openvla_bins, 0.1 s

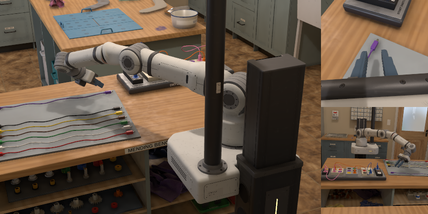R -272 -100 2194, 52 35 78, 74 26 -61, 26. Base. Camera 937, -2 -90 -44

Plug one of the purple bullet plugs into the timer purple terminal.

131 130 132 128 128 128 72 128 128 128
